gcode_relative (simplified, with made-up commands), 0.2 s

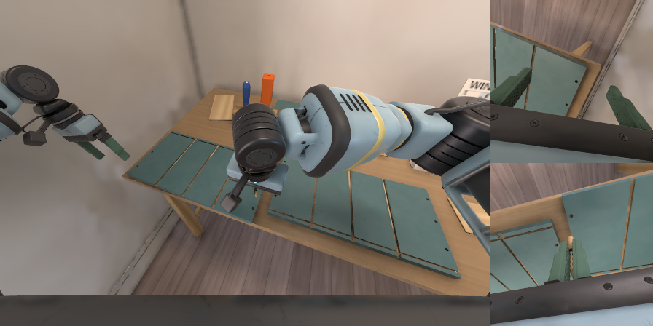R 424 -30 115, 16 -6 -98, 34 94 0, 6. L 545 402 115, -6 -25 -97, 26 93 -26, 110. Base. Head 0 50. Camera 213 1 475, 64 0 -77, 0 -100 0

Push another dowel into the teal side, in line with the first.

T1 G91 G1 X-2.9 Y2.1 Z-26.8 A0.3 B0.3 C0.0 S0.0
